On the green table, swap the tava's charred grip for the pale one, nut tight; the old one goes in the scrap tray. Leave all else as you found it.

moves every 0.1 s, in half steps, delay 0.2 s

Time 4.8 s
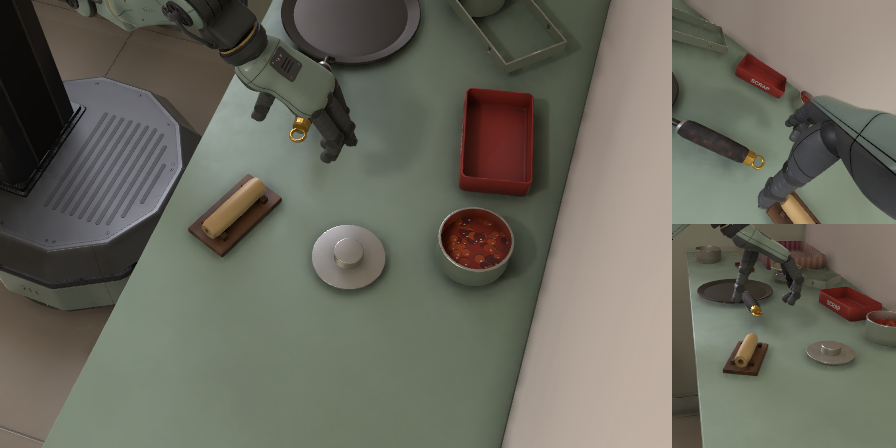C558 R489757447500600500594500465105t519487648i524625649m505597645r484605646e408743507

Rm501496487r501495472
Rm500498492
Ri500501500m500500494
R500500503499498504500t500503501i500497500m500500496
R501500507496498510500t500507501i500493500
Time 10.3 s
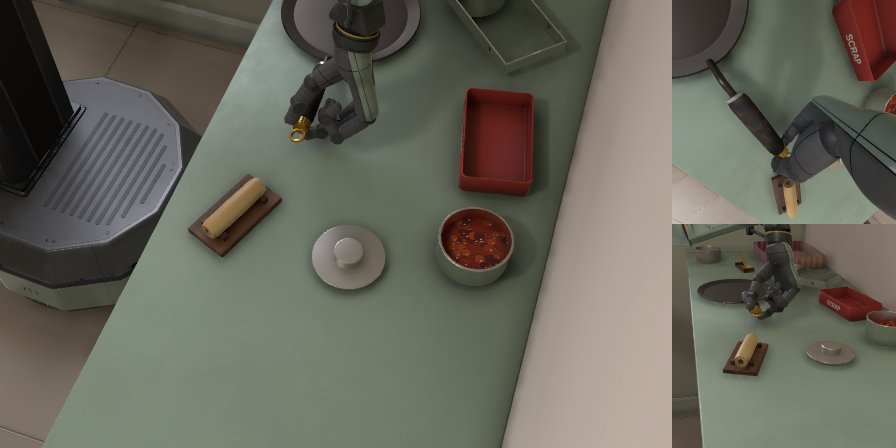C558 R489769457428565476569570482008t520535648i521573649m508552585r487548575e437725513

R493496501490500462500m500500496r500501497
R492498503489500458500m500500496r500501497
R490498501489500452500
R489500503489500449500m500501497r500501498
R489502503487500448500
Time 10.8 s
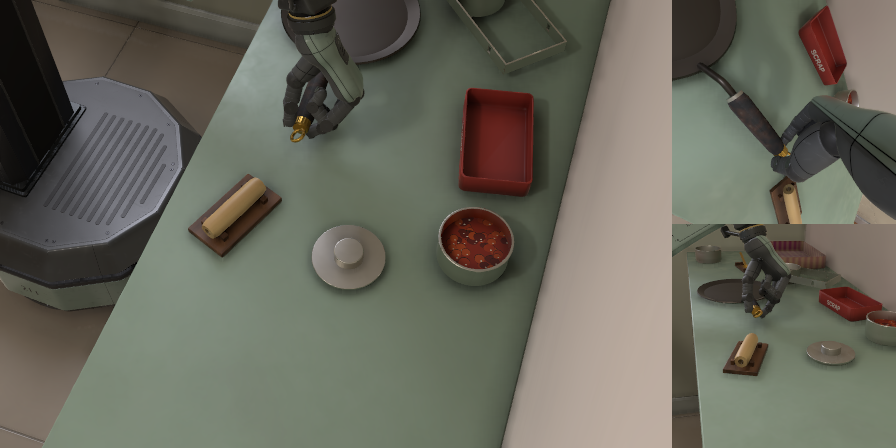C558 R488769457456584468590538476008t521536648i523573650m508552578r487550570e421741518

R489502503487500448500m500502498r499501498
R489504503487500448500
R490504501486500449500
R492506503486500449500
R492506503487500450500
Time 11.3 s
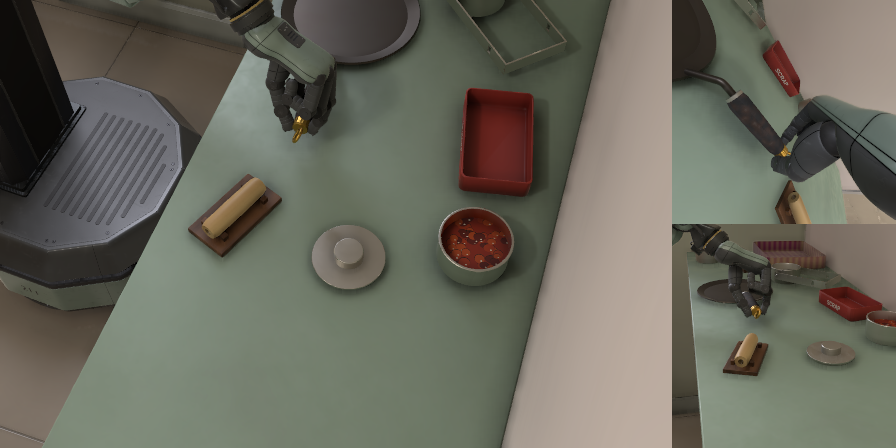C558 R487768458496591458596492474008t520536648i523573650m508554575r486551567e397756529

R492508503487500453500
R493508501487498456500
R493508501487498456500
R493510501490500459500
R496508501493500467500
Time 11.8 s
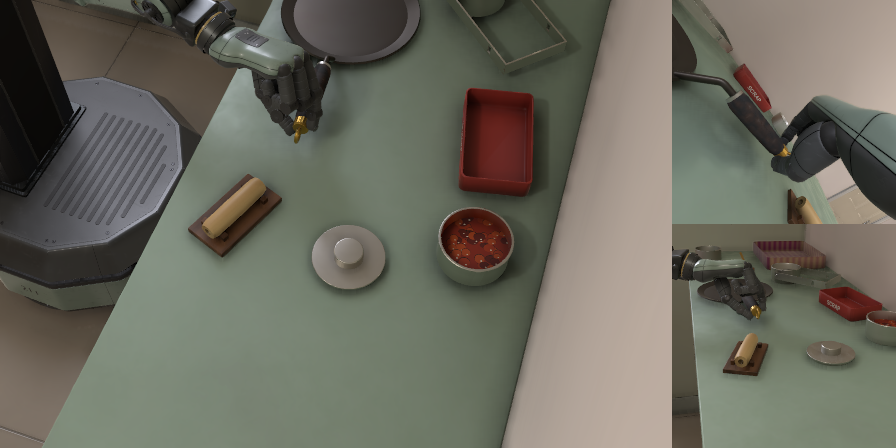C558 R487768458534578447583449478009t520536648i523573650m508554575r486551567e377762543

R497508500493500479500
R499506499496500490500
hold
hold
Rt501514496i501485495
